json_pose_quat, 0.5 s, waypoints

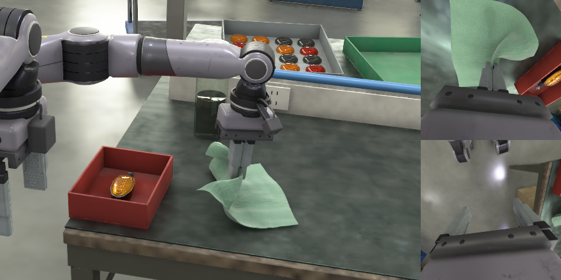R 339 37 978, 0 0 -100, 0 100 0, 94. L 556 469 816, -8 -4 -100, -92 -39 9, 5. Camera 668 -635 1441, -13 88 -45, 98 18 6
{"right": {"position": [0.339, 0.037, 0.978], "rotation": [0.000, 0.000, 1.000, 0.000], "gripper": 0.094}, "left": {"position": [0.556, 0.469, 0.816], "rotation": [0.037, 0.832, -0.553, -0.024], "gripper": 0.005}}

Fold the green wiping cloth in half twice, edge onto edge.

{"left": {"position": [0.570, 0.474, 0.812], "rotation": [0.012, 0.833, -0.553, -0.009], "gripper": 0.000}}
